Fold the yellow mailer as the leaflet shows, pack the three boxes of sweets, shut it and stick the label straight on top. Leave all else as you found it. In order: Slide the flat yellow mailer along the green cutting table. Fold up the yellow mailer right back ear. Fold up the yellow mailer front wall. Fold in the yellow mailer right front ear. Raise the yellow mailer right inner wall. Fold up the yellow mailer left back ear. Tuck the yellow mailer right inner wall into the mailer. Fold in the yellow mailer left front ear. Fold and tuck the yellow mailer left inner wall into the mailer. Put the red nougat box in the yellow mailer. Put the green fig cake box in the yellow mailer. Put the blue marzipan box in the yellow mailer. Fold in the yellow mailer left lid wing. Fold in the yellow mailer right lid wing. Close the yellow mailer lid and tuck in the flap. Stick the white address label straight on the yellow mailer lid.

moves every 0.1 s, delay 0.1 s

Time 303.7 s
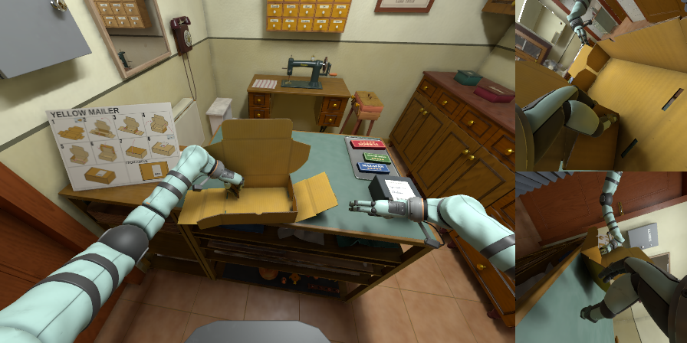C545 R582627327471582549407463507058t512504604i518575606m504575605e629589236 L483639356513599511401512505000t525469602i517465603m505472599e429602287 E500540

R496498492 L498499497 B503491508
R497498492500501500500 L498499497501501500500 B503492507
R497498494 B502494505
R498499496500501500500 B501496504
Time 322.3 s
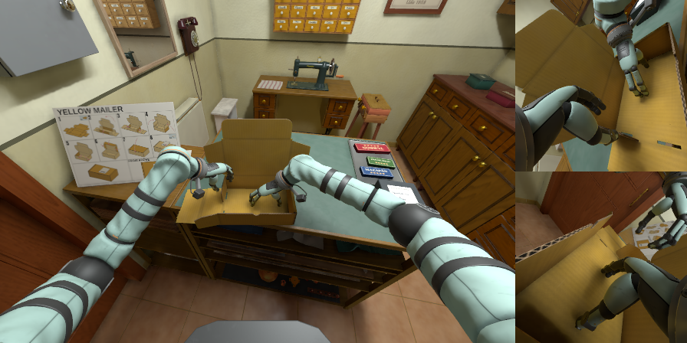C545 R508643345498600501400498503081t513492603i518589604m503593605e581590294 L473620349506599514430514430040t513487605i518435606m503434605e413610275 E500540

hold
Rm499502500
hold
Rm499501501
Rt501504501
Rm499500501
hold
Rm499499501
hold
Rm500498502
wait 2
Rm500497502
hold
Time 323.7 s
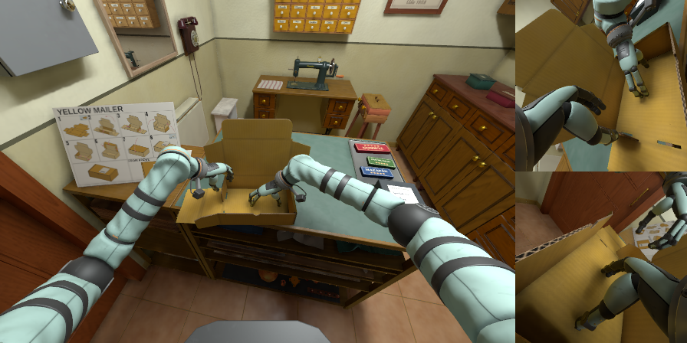C545 R508643345498600501400498503081t513491603i518589604m503592605e581590294 L473620349506599514430514430040t513487605i518435606m503435605e413610275 E500540

Rm499496502
R500508498
hold
Rm500495502
hold
Rm500494502
hold
hold
Rm500493502
hold
Rt501504500
Rm501493503
Rt501503500
Rm501492503
hold
hold
hold
Rm501492502
Rm501491502
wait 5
Rm501491502
hold
hold
hold
hold
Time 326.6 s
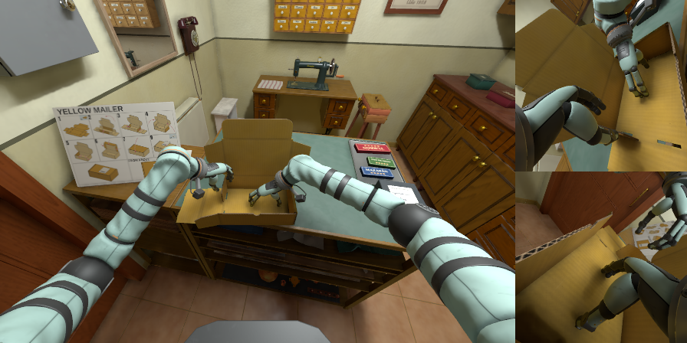C545 R508643345498600501400498504081t513492602i518589604m503590605e582590294 L473620349506599514430514430040t513487605i518435606m503435605e413610275 E500540

Rm501490502
hold
hold
hold
hold
hold
Rm501490503
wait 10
Rm501489502
hold
hold
hold
hold
hold
hold
Rt500502500
hold
hold
Rt500502501
hold
Rm501490502
hold
hold
hold
hold
hold
Rm501491502
hold
hold
hold
hold
hold
Rt499502500
hold
hold
hold
hold
Rm501491503
hold
hold
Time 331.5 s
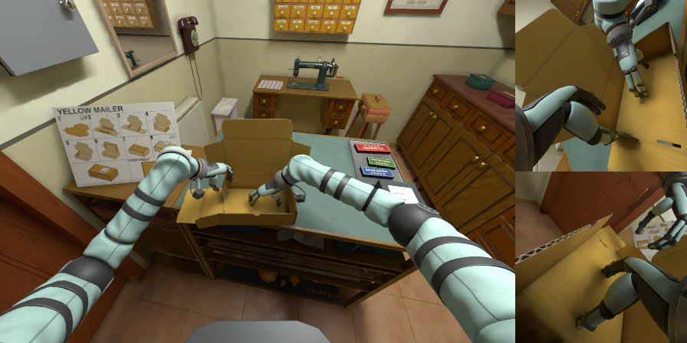C545 R508643345498600501400498504081t513492603i518589604m503590605e582590294 L473620349506599514430514430040t513487605i518435606m503435605e414610275 E500540

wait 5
Rm502491502
Rt500502500
Li500499500m500499500
L494500495500498499500t500501500
L485501487501496496500t499500500
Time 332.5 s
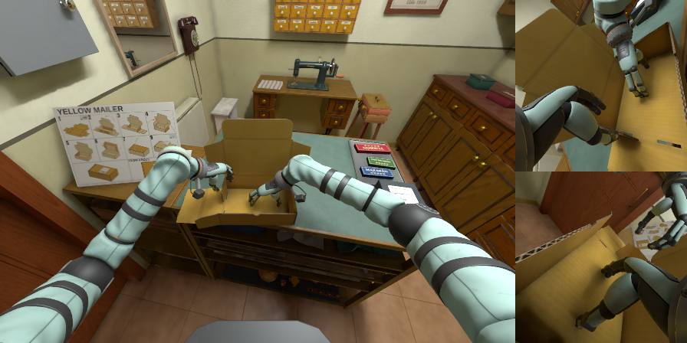C545 R508643345497600501400497504081t513493603i518589604m504590605e581590294 L473620349506599514431514429041t513487605i518434606m503434605e413610275 E500540

L474503477502492493500t500503500i500497500m500497500
L463504469503488490500t500501500i500499500m500499500e477520449
Rm501490502 L458505464504487489500t500506500i500495500m500495500e479520438
L458506462504487489500t500501500i499500500m500499500e482516433
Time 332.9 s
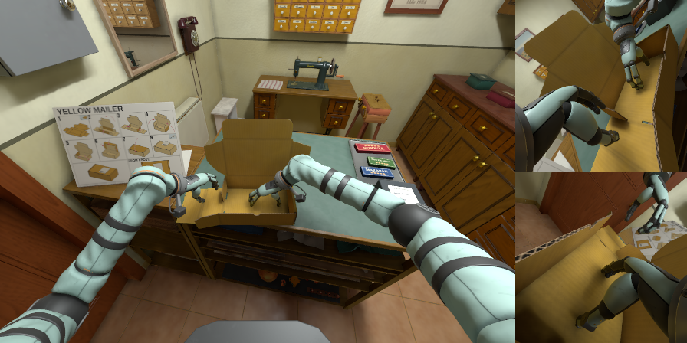C545 R508643345498600501400498504081t513493603i518589604m504590605e582590294 L460621338516597519444525421044t513489605i518432606m503432605e406616260 E500540

L465510460505489490500t500505500i500495500m500495500e491514429
L473517456506491493500t500501500i500499500m500499500e502513424
Rm501491502 L482522455507493496500t500506500i500494500m500494500
L491525456508494497500t500503500i500498500m500498500
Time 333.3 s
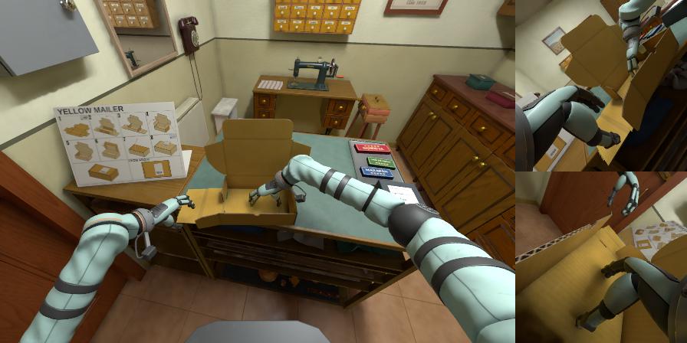C545 R508643345498600501400498504081t513493603i518589604m503589605e582590294 L446627320525592531461539417051t513492605i518429606m503429605e402622228 E500540

L503527466507495498500t500506500i500494500m500495500
L518528482504495499500
L524523496501496499500
L521515503499498499500
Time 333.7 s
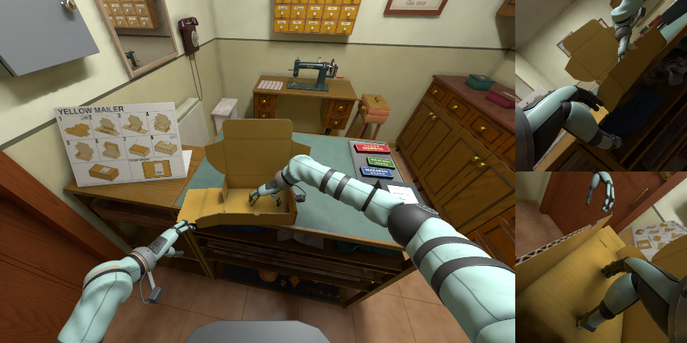C545 R508643346498600501400498504081t513493603i518589604m503590605e581591295 L450639309525588541469547418062t512498605i518423606m503424605e413625204 E500540

L512508508498500499500
L504501512497500499500e506506515
L500498520495500499500e502507526
Rm502491502 L500497528493501499500e497507538
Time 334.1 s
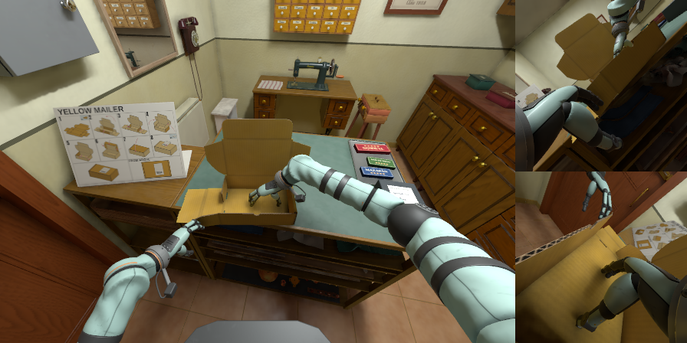C545 R508643346498600501400498504081t513493603i518589604m503590605e581590295 L454642313526589538470545416063t512499605i518423606m503423605e420628206 E500540

L504496531490501499500m500499500
L510494530487500499500
L517493525485497500500
L522492520484494502500t500501500m500498500
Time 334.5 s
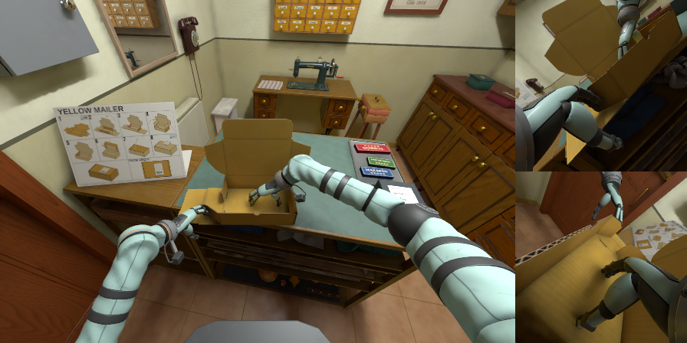C545 R508643346498600501400498504081t513493603i518589604m504590605e581590294 L457641325527593523470531410063t512499605i518423606m503423605e420631225 E500540

L524491513485491503500i500498500e519500539
L522491507487489505500i500497499e511496534
L520493503488489506500e507495530
L518494502489489505500e510494528
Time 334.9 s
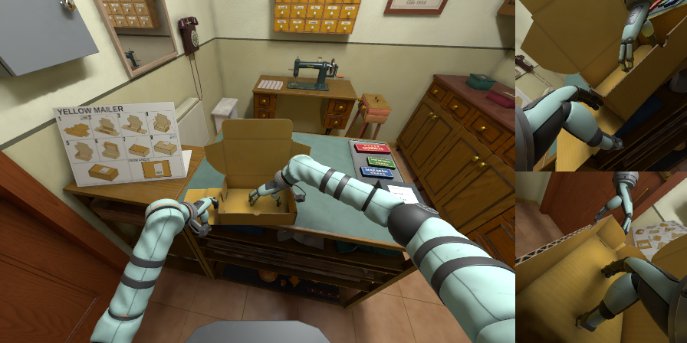C545 R508643345498600501400498504081t513493603i518589604m504590605e581590294 L466638329520598505483509402065t512500605i517423605m503422605e426630242 E500540

L516495501492491504500t500498500i500501500m500501500e510495522
L513496500495494503500t501491501i500506501m500503500e507496515
L510497500497497501500t501482500i500512501m500507500e503497510
L509498500t502470496i500520499m500511499e500498507
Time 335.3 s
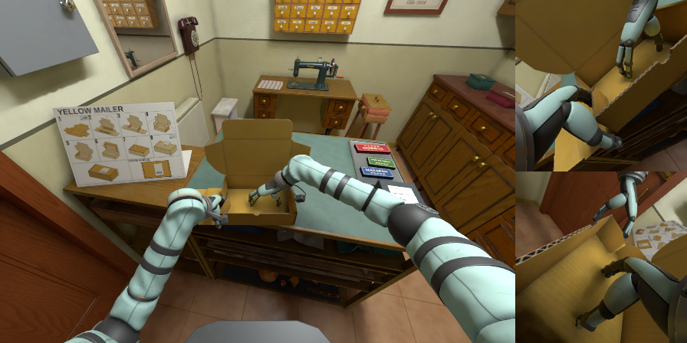C545 R508643345498600501400498504081t513493603i518589604m504590605e581590294 L472636329514599497495497400059t513495605i517425606m503423605e430628252 E500540

L508499500500499500500t501474495i500519498m500510499e498498506
L507500500499499500500t499506500i501500500m500504500e497497506
L507499500t500513501i501492500e498497506
L506499501t501512501i501493500m500502500e501499504
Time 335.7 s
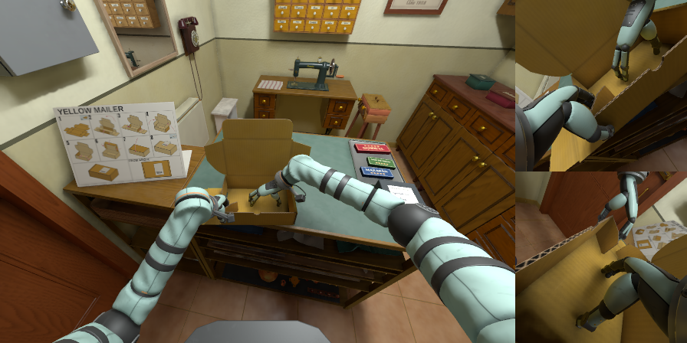C545 R508643346498600501400498504081t513493603i518589604m503590605e582590294 L476636329514599496496496400033t512481604i517437605m503433605e430627255 E500540

L505499500499501500500t500504500i501497500m500502500
L505499499t500499500i501498500m500501500
L505499499499501500500i500499500m500501500
L505499499499501500500t501490499i500507500m500502500e498497505
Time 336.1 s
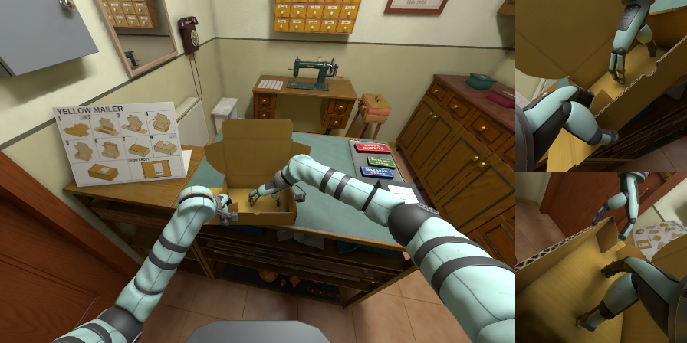C545 R508643345498600501400498504081t513493603i518589604m504590605e581590294 L478636329514599494495495400043t513488605i518431605m503434605e431627256 E500540

Rm501491503 L505500499498501500500t501481496i499513498m500506499e496497505
L504500499t502471491i499520496m500509498
L504499498t502478493
L503498499499501500500t502482494
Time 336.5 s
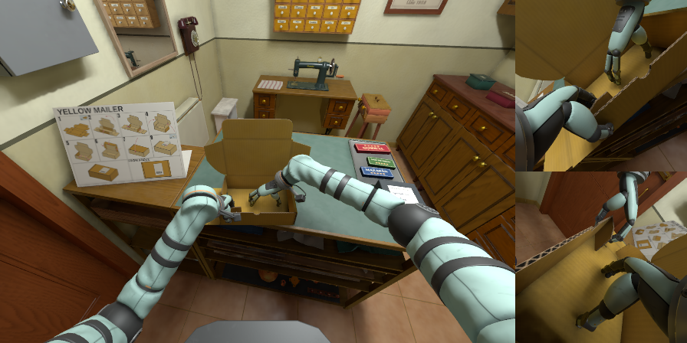C545 R508643345498600501400498504081t513493603i518589604m503590605e581590294 L479637328514599492494493400018t512473602i517445603m503441604e430626258 E500540

Rt500501500 L502498501t504482494i500506499m500506499
Lt504488497i500502501m500505500
Lt503493499i501498502m500503501
Lt503497500i501495502m500499502
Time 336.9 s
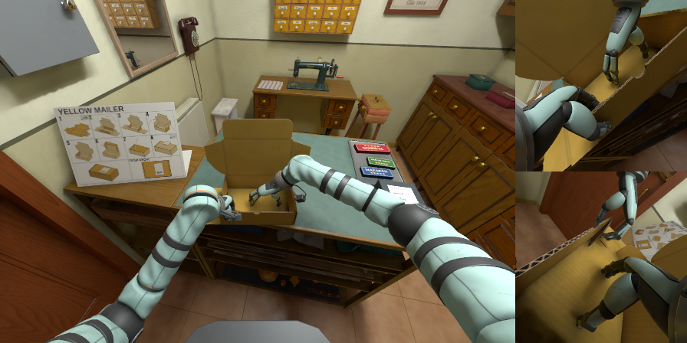C545 R508643346497600501400497504081t513493602i518589604m503590606e582591295 L480636328514599491493492401009t511470602i517451603m503447603e431626258 E500540

Rt501501500m502491502 Lt503500500i500494501m500497501
Lt503502501i500495501m500497501
Lt503502500m500497500
Rt501501501 Lt502502500i500498500
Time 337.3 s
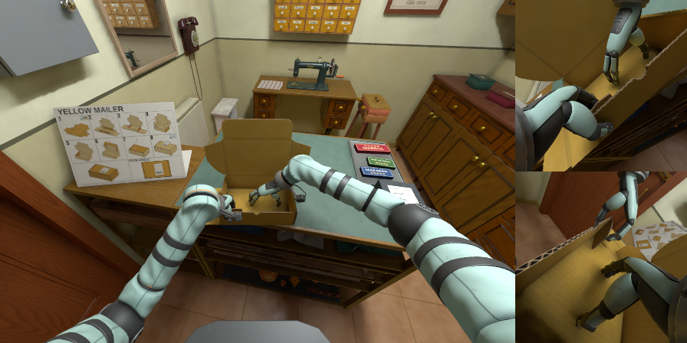C545 R508643346497600501400497504081t513493602i518589604m504590605e581590294 L480636328514599491493492401017t513474604i517444605m503445605e431626258 E500540

Lt501500500i500501500m500501500
Lt499500500
hold
Rt500501500
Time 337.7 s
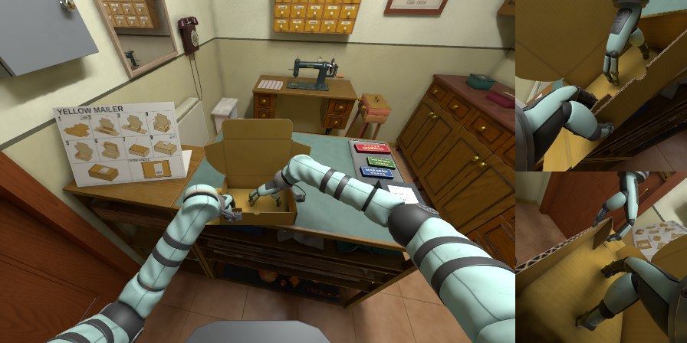C545 R508643345498600501400498504081t514493603i518589604m504589605e581590294 L480636328514599491493492401019t513475604i517443605m503445605e431626258 E500540

Lt500501500m500499500
L499499501t500503500i500499500m500498500
L497499501501499500500t500506501i500496501m500494501
L496499501t500508501i500494501m500493501
Rm501492501 L496499501501499499500i500495500
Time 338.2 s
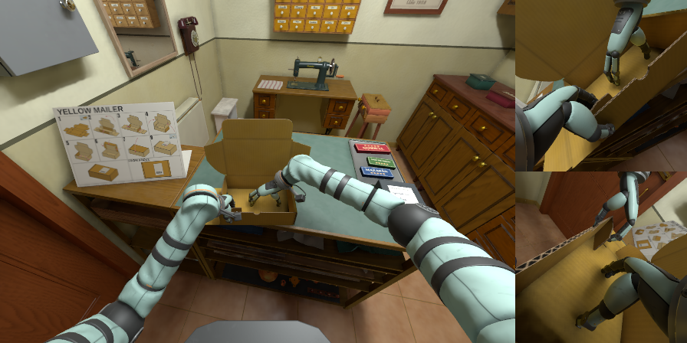C545 R508643345498600501400498504081t513493603i518589604m504590605e581590294 L479636328514599492494493400023t513478604i517442605m503443605e431626258 E500540

L495499502t500507500i500493499m500494500
L494499502502500500500t500503500i501497499m500498500
L493499502t500506500i501493500m500494500
Rm501492502 L491499501501500500500t500503500i501496500m500497500
